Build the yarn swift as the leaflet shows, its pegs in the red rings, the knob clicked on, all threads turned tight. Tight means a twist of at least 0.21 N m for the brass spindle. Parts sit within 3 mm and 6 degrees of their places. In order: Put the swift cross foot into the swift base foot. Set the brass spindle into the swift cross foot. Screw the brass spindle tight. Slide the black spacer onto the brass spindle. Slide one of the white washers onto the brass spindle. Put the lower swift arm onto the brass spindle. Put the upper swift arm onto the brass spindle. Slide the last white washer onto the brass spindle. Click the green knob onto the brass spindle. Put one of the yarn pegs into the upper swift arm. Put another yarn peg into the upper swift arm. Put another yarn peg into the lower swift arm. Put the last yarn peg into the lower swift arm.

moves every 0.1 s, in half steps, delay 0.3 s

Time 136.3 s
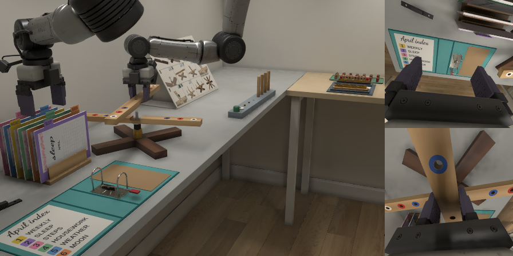C519 R453601606501600501598500478036e530559632 L407578505500600500544500590094e461514447

hold
hold
R502508498
R502516498500498500500
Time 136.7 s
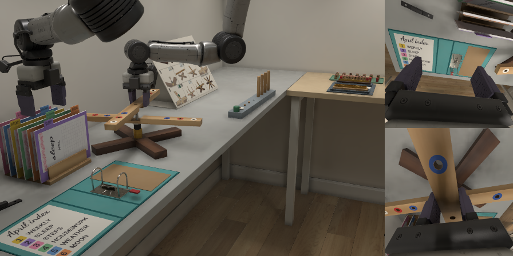C519 R453604606500600500598500478036e530559632 L407578505500600500544500590094e461514447

R501522496
R500522498
R500528498
R500532500
R500530500
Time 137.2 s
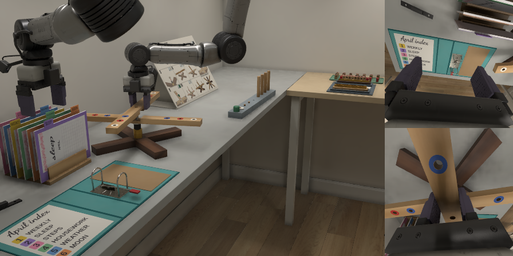C519 R453607605500600501598500479036e530559631 L407578505500600500544500590094e461514447

R500522500
R500512500
hold
hold
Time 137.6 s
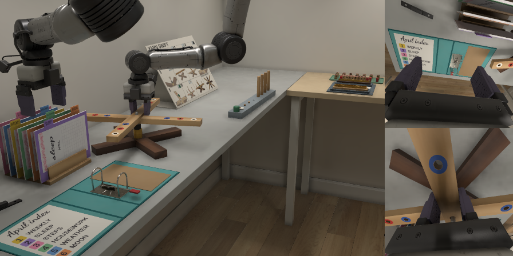C519 R453613605500600501598500479036e530559630 L407578505500600500544500590094e461514447

R500502502500500500514
hold
hold
hold
hold
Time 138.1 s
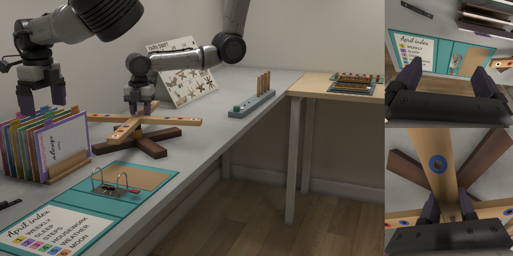C519 R453614605500600500598500479036e530559630 L407578505500600500544500590094e461514447

hold
R500494498
R500482498
R504470501e504500512
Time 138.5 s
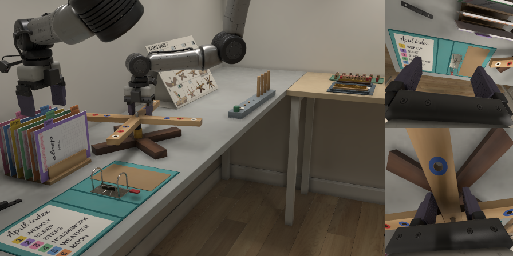C519 R453615605500600500598500479050e530559630 L407578505500600500544500590094e461514447

R509460509
R528460524500502500497
R553470540500506500500
R578486557500508500500
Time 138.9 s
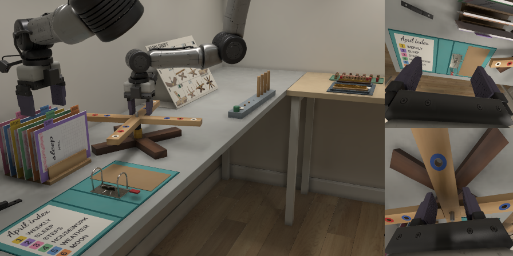C519 R454610605500600500598500479050e531559631 L407578505500600500544500590094e461514447

R589496565500508500500
R594502570500508498500e597492554
R594506570500508498500e596484556
R594506572502508500500e597478552
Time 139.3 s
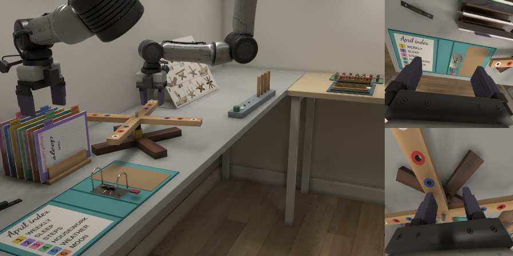C519 R466605614499600500597501475048e541560637 L407578505500600500544500590094e461514447

R596506568500508500500e598470547
R594506570500508500500e597464548
R592506571500508500500e594456546
R594506570500508500500e592450544
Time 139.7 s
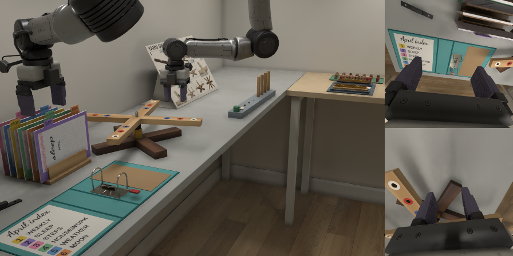C519 R485606629500600500595500470047e562557648 L407578505500600500544500590094e461514447

R596506570500508500500e588444545
R594506570502508500500e582438544
R594506570502508498500e577432543
R594506570500508500500e571426542
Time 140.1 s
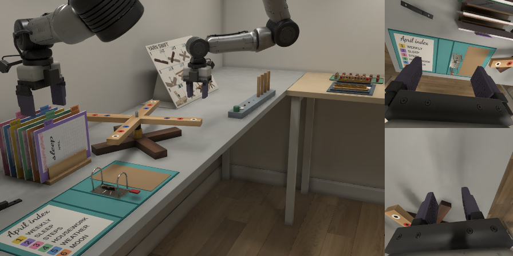C519 R505607644499600500593500464047e582548657 L407578505500600500544500590094e461514447

R594508570500508500500e567424540
R592508569500508500500e558424535
R587512565500508500500e547428531
R578520559500508500500
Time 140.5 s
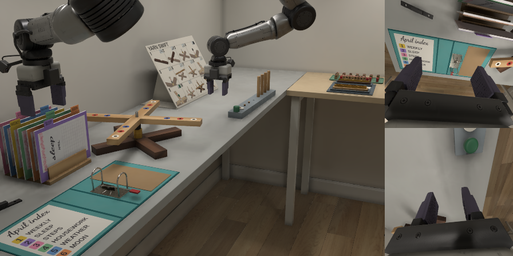C519 R525608659500600500591500459047e599534667 L407578505500600500544500590094e461514447

R562532547500506500500
R539536528
R518532511
R504522501
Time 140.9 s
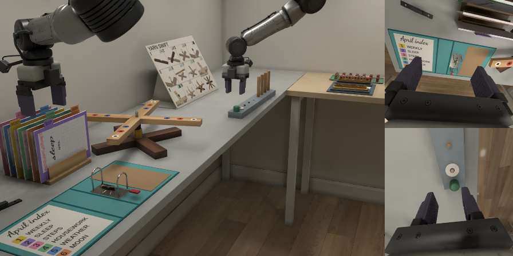C519 R542611672500600500589500454047e609519673 L407578506500600500544500590094e461514447

hold
hold
R500500500
hold
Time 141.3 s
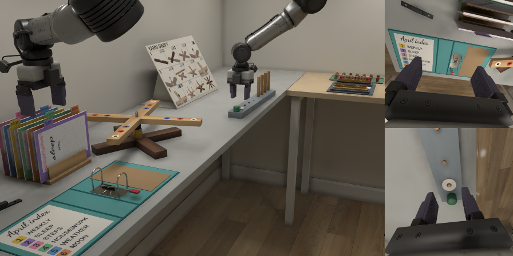C519 R546617674499600500588500453047e610519673 L407578505500600500544500590094e461514447

R500506500
R502514500500502498500
R502528500
R500544500
R500548502
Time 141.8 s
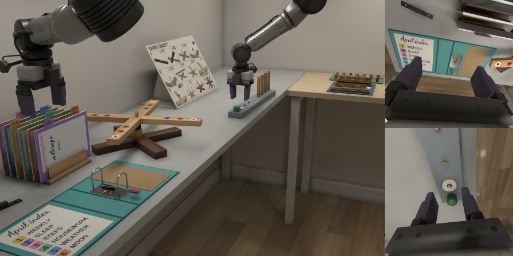C519 R546618674500600500588500453047e610520672 L407578506500600500544500590094e461514447

R500538500
R500520500
R500508500
hold
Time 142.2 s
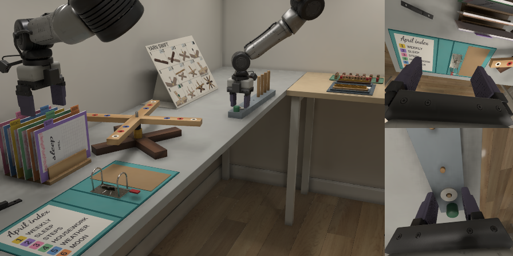C519 R546627674500600500588499452047e607525669 L407578505500600500544500590094e461514447

R500500500502500500460
R500500500500500500460
R500500500500500500460
hold
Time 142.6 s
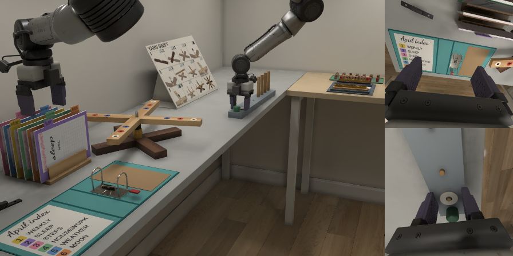C519 R546628674500600500588500452047e606527668 L407578505500600500544500590094e461514447

R502500500500500500463
hold
hold
R498490500e502492510
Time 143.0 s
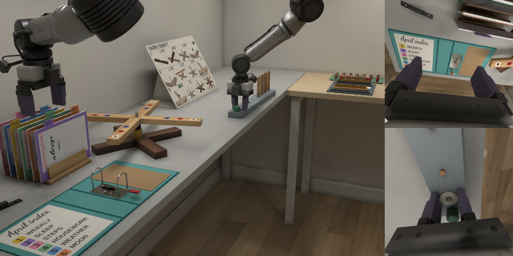C519 R546628674500600500588500452031e606527668 L407578505500600500544500590094e461514447

R498478500
R493462497
R486454486
R463454467
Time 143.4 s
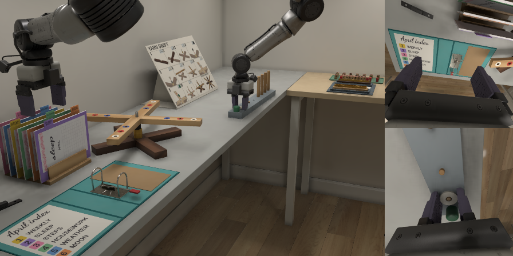C519 R546627674500600500588500452031e606526669 L407578505500600500544500590094e461514447

R440460451
R421468435e472544476
R414474430e459556470
R412480429500498500500e452564463
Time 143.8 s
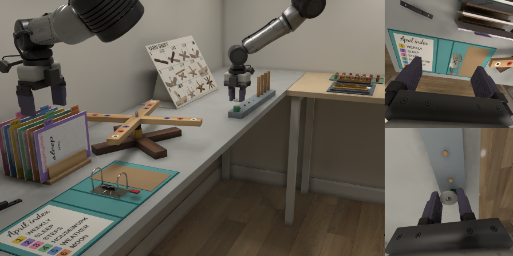C519 R541618670500600500588500452031e608524670 L407578506500600500544500590094e461514447

R412482427e445566458
R412482427e439564457
R412480427e432560456
R414480426
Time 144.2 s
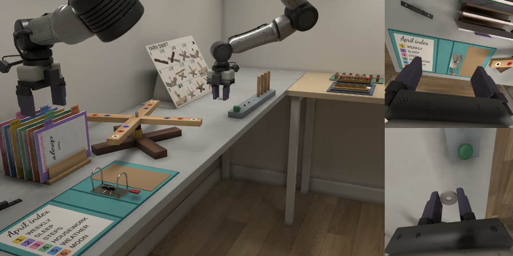C519 R523613655500600500588500453031e600535663 L407578505500600500544500590094e461514447

R414480426500498500500
R414482428
R412482429e414542453
R412482429e412536453
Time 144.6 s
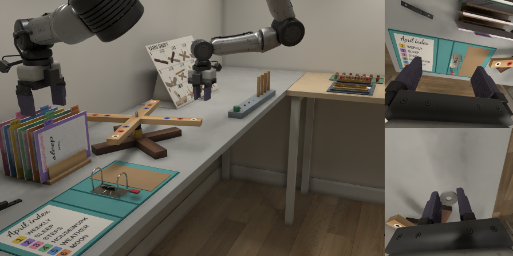C519 R505608640500600500588500453031e586548654 L407578505500600500544500590094e461514447

R412480429e409530451
R414480426498498500500e409524447
R414480426e409518447
R414482426e407512448
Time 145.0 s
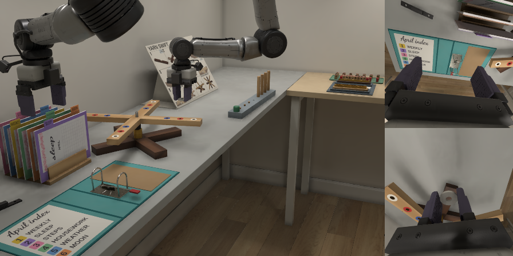C519 R487605625501600500589500454031e569557643 L407578506500600500544500590094e461514447

R412482429
R414486430
R421492433
R435506445500498502500
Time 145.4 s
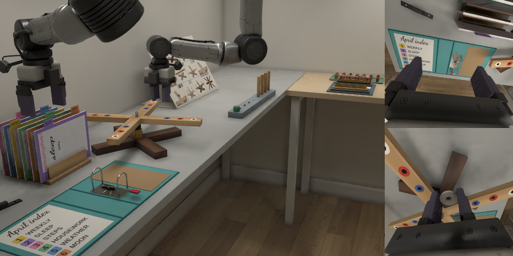C519 R468601610501600500589499455031e549561632 L407578505500600500544500590094e461514447

R451520461
R475526480e472494492
R493524491500500500500
R500516500
